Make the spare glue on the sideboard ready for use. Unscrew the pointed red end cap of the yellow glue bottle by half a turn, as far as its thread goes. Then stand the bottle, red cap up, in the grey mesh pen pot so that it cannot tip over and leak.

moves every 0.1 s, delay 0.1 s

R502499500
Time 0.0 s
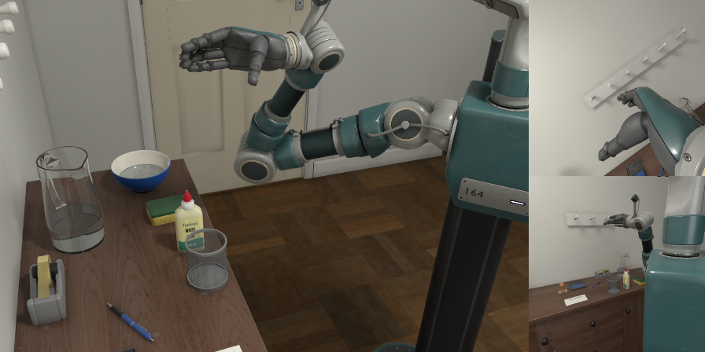C531 R484569449459514410411474536096t515488623i521606624m504606625r487607622l472604602e500643510

hold
Ri501500500r500489501l500498501
Ri502500500m501500500r500458494l502476507
Rm502500500r502436467l506446496
Rm502500500r503447447l507438468
Ri501500500r502475452l504460454
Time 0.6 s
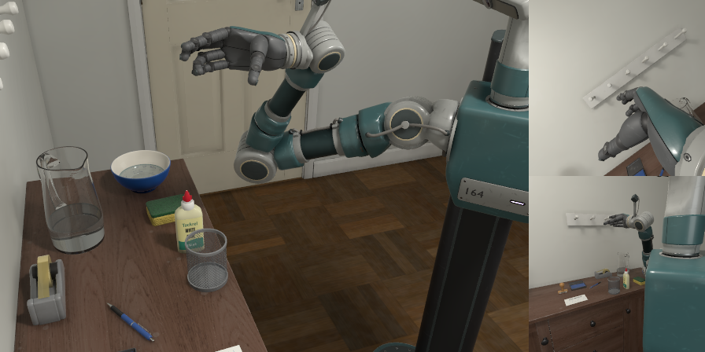C531 R484569449459514410411474536096t515488623i523605624m505606625r488565615l474579609e500643510

Rl502486464
hold
Ri500498501r500500497l501501493
R501498496502501495500t500506501i500491501m500494500
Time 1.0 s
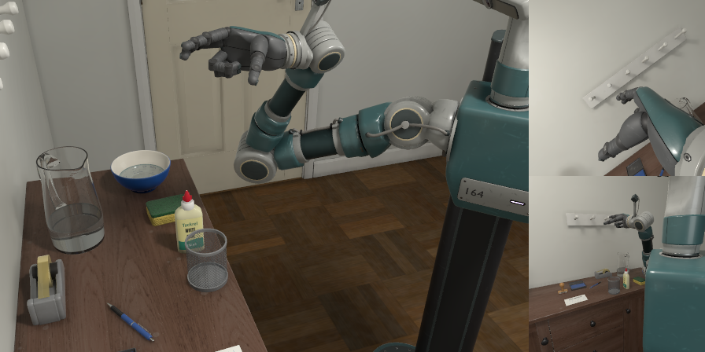C531 R484569449459514410411474536096t515488623i524605624m506606625r490540567l478538564e500643510

R501497490506503487500t500511501i500486501m500488500
R500497488508505482500t500511501i500488500m500488500
R499500491509507480500t500512500i500490499m500488500
R497504495510508479500t500513500i500489500m500488500
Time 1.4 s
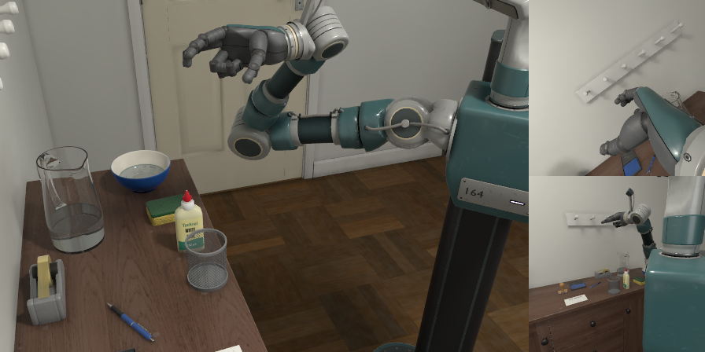C531 R484569446459526413409486538082t515497624i524592626m506596625r490540566l479539559e497627516

R496507499510508479500t500513500i500488500m500488500
R495510502509508479500t500513500i500487500m500488500
R495513504509508480500t500512500i500490500m500488500
R494516506510508481500t500510500i500495500m500493500e509473511
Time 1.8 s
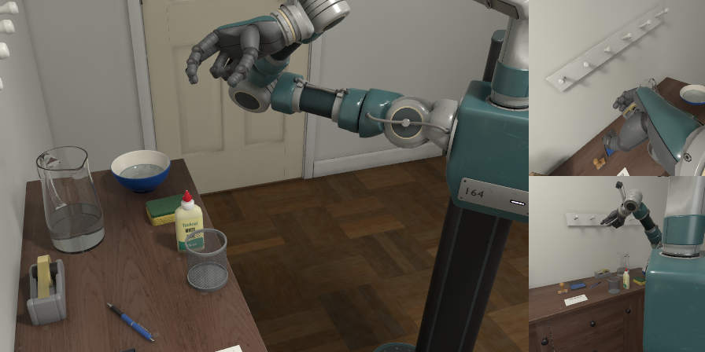C531 R482573445461550423413508548053t515512624i523579625m506582625r490540566l479539559e499604524

R492519508510508482500t500502500i500497500m500495500e511476513
R491521512509509482500t500502500m500497500e513479516
R490524515510510481500t500502500i500498500e512482514
R489527518510510481500t501512498i500493499m500494498r500501498l500500498e512484512
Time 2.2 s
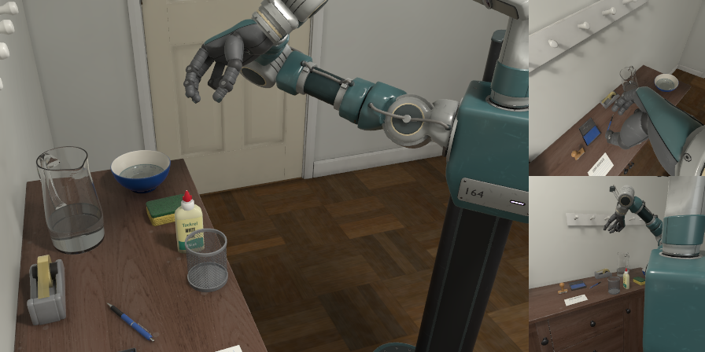C531 R478582449469570435424523561039t515519624i523573625m506574625r490540566l479539559e504592529

R489530519511511481500t500502500i500499500m500498500r500500501l500499500e511485510
R488532521511511481500t500499500i500501500m500501500r500500501l500500501e512483509
R487534523512511482500e515478508
R487535526512511482500e517472505
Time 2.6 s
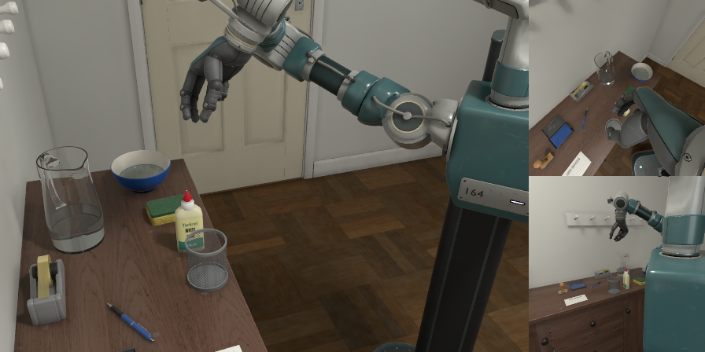C531 R474595458483585451443532576031t515524624i523570625m506570625r490540566l478539559e509584534

R487537527513512483500e517468500
R487538528513512484500e514468494
R486538529512511485500e510470487
R487536528508508489500e509477490
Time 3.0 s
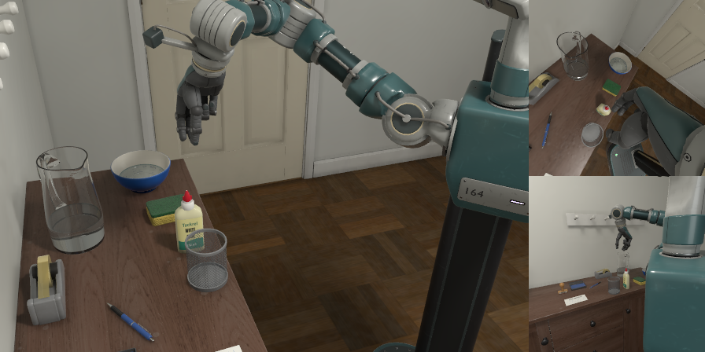C531 R468612470499595469465528589035t515522624i524572625m506573625r490540566l478539560e516571534

R490533526504504495500e506493500
R493528523e503505508
R494523519
R496518514
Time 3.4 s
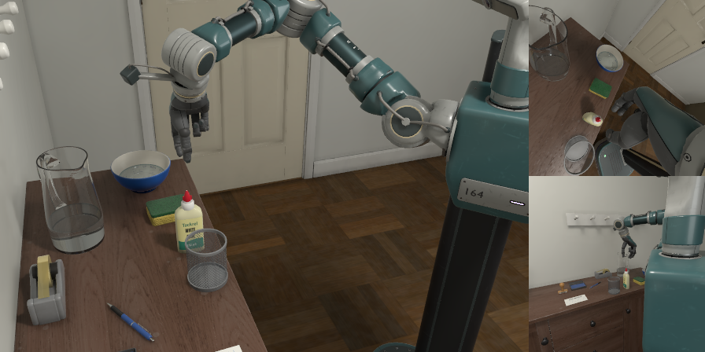C531 R463626481507597477474524594035t515522624i524572625m506573625r490540566l478539560e519566533

R497513510
R499508506
R500504503
hold
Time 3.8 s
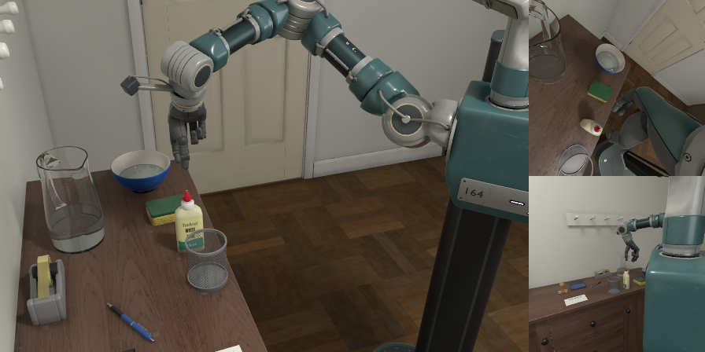C531 R461632486507597477474524594035t515522624i524572625m506573625r490540566l478539560e520568536

R501499500
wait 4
R502499500
hold
R502499500
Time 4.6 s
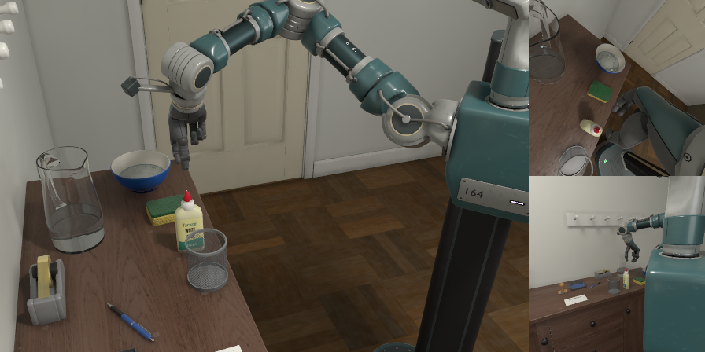C531 R461633486506597477474524594035t515522624i524572625m506573625r490540566l478539560e520568536

hold
hold
R503504493
R504509487
R505516484
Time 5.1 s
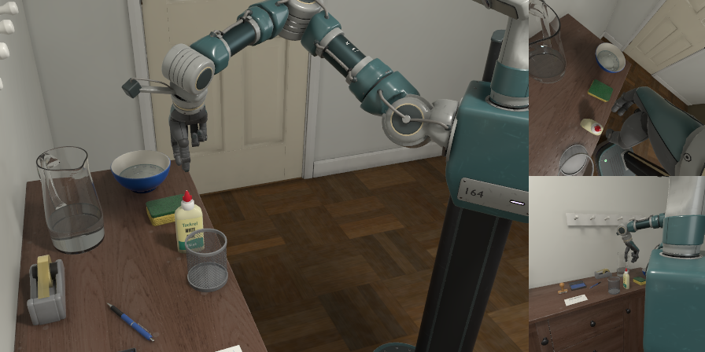C531 R462634485506597477474524594035t515522624i524572625m506573625r490540566l478539560e519568536

R505521485
R504522490
R502521496
R501516499
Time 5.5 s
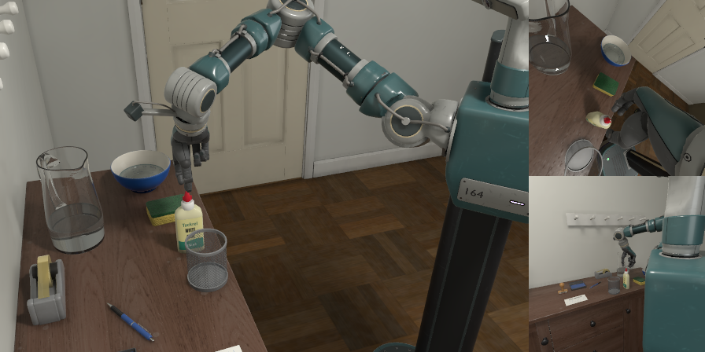C531 R463643479507597477474524594035t515522624i524572625m506573625r490540566l478539560e515572533

R502512500
R502507500
hold
R501500500
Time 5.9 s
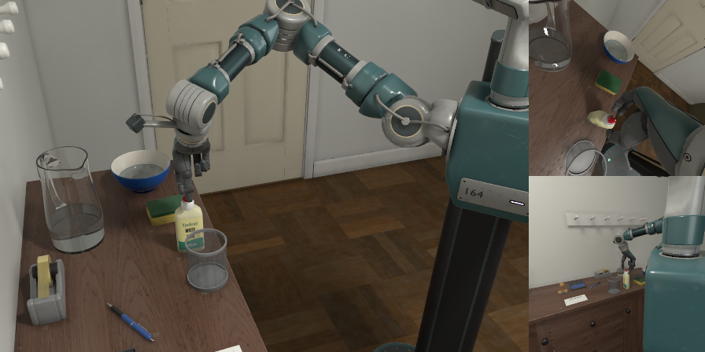C531 R463647479507597477474524594035t515522624i524572625m506573625r490540566l478539560e514574533

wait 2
R500499500t500504500i500496500m500495500
R499498499
R499499499t500504500i500496500
Rt500504500i500496500m500495500
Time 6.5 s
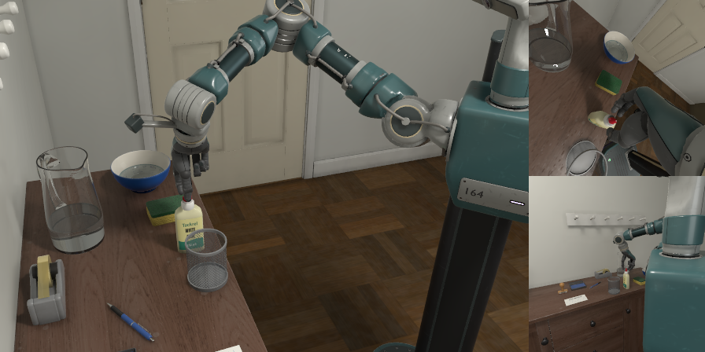C531 R462647479507597477474524594028t515525624i524568625m506568625r490540566l478539560e513574532

Ri500496500m500495500
Rt500503500i500496500
Rt500503500i500495500m500495500
Rt500504500i500496500m500495500
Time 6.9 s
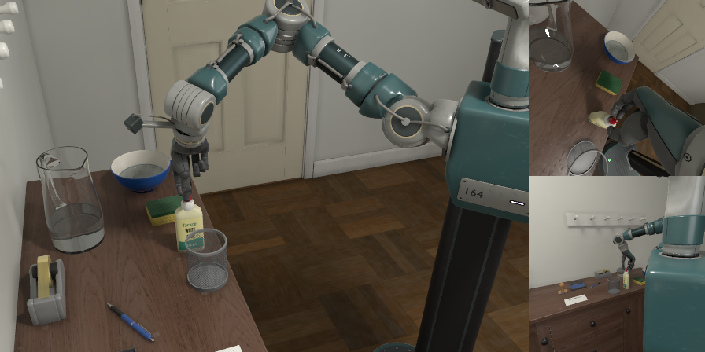C531 R462647479507597477474524594020t515528624i524564625m506563625r490540566l478539560e513574532

Ri500495500
R501499500t500504500i500495500m500495500
Rt500504500i500495500m500495500
Rt500504500i500495500m500495500
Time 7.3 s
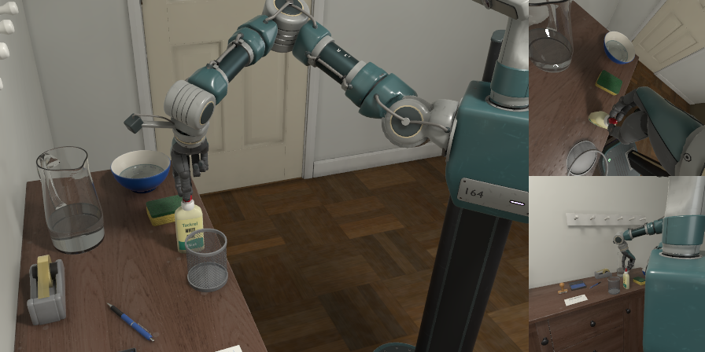C531 R462647479507597477474524594010t515533624i524558625m506558625r490540566l478539560e513574532

Rt499504500i500495500m500495500
Rt499499500i500495500m500500499
Rt500506498i500498499m500497498l501500499
Rt501514495i499496497m500493496r500500497l501500497
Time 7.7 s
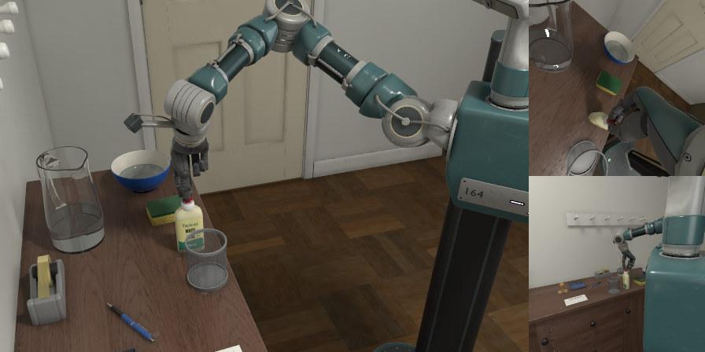C531 R462647479507597477474524594006t515534625i524553626m506556626r490540566l478539560e513574532

Rt502522492i498493496m500489495
Rt502522491m499488494r500500497
R501501500t501521492m499487493r500500497l501500497
R501503500m498486493
Rr500500497
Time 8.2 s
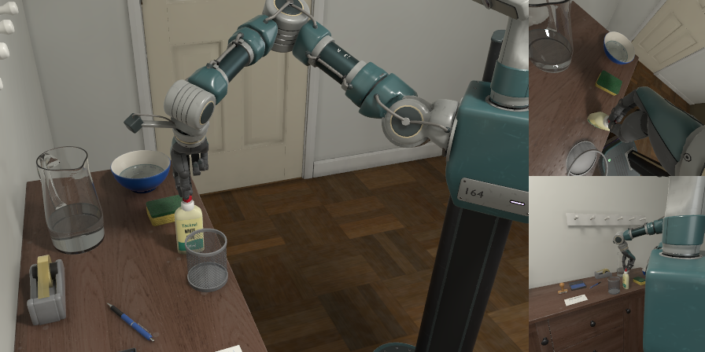C531 R462647479506597477474524594001t516537624i523549623m506556626r490540563l479539557e513574532

Rm499486493r500500497l500500498
hold
Rm501488494r500501497l500500498
R501503499500498500500
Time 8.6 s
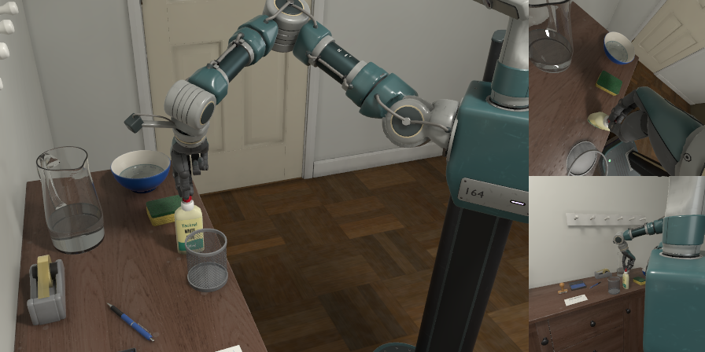C531 R462647479506597477474524594000t517537624i523549623m505555625r490540559l479539554e513574532

R501503499500489500500i498495498m501489494l500501498
R500503499499477500500
R499503498499464500500r500501499
R499503498500453500500
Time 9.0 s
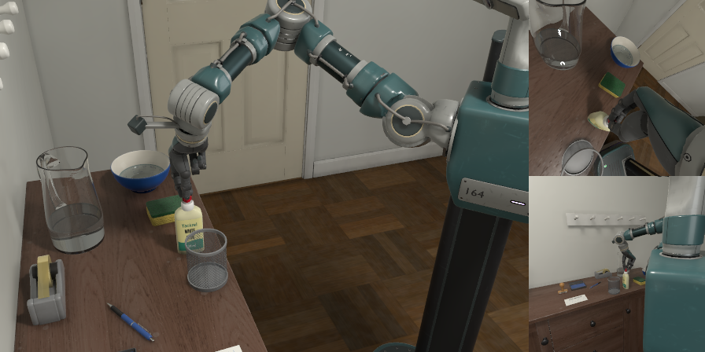C531 R462647479510597478459524588000t517537624i523549623m506556626r490541557l479540552e515573534

R499504497500447499500l500501499
R500504496499446499500r499501499
R501504496499446500500
R501504496500446500500
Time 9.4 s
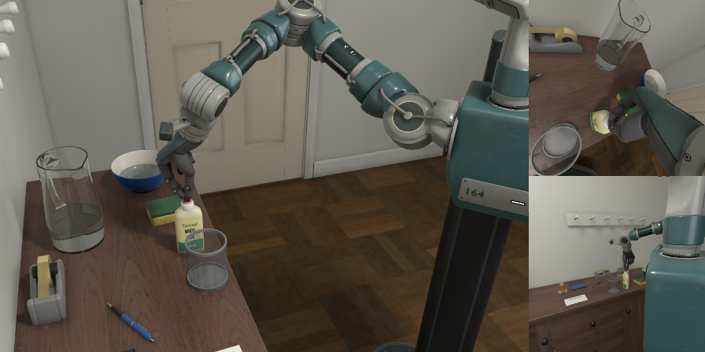C531 R462647478522597490412525540001t517536624i522548623m507556626r490542557l478541551e520573540

R502504496500446500500
R502504496500446500500t501522491r500501500
R503504497500446500500
R503504497500446499500
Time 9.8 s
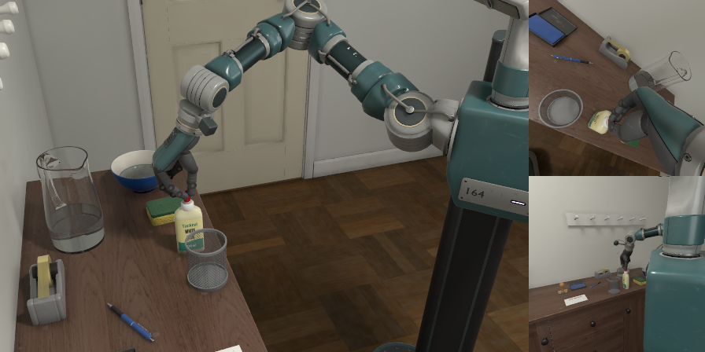C531 R462646478522597509409524466001t517536624i522548623m507556626r490542556l478541551e524578547

R503504497500446499500
R503504497500446499500
R504504498500446500500
R504504499500446500500
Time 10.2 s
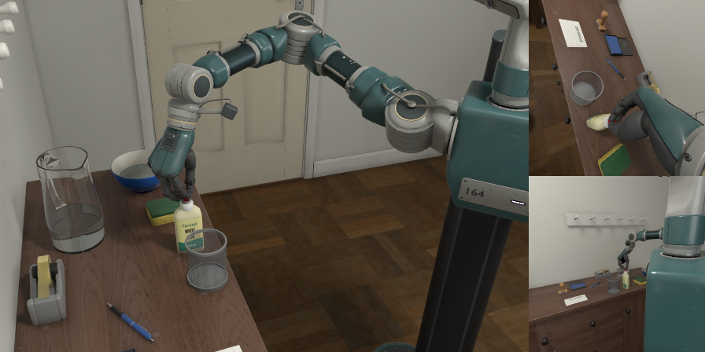C531 R462646477510597522459524412001t517536624i522548623m507556626r490543556l478541551e521588549

R504504500500446500500
R504504500501448499500
R503504500501457499500
R501504499501468500500
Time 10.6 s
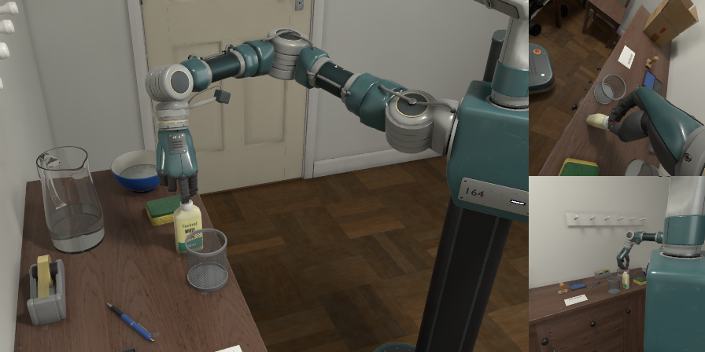C531 R463646478492597522531524408001t517536624i522548623m507556626r490543556l478541551e514596545

R501504500500482500500
hold
hold
hold
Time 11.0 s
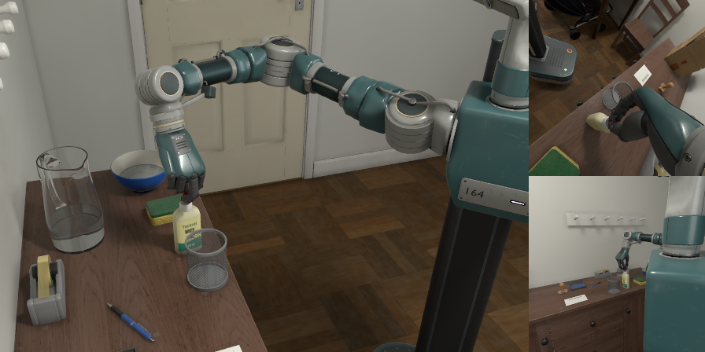C531 R463646477486597519556524421001t517536624i522548623m507556626r490543556l478541551e511598542

R501502500
R501500500t501517494i500498499m498490496
R501500500501500500500t500506498i500499499m499497498
Rt500499500i500500499m500500499
Rt500498500i500501500m501501500
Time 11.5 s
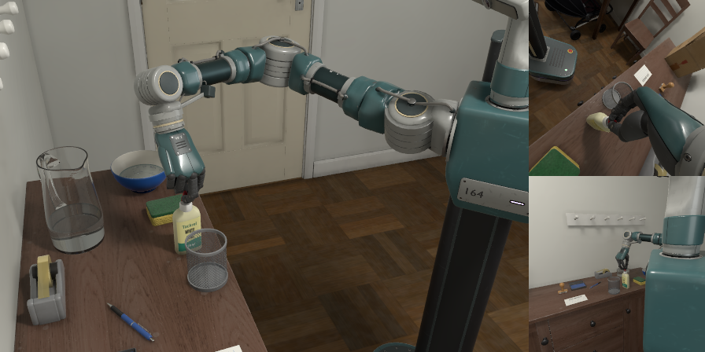C531 R463646477486597519557524421001t517537624i523549623m506556626r490543556l478541551e511598542

R501500500t500497500i500502500m501502500
Rt500497500i500503500m501503500
Rt500494500i501509501m500507500r500499501l500499501
Rt499492500i501514502m500509500r500498504l501498503
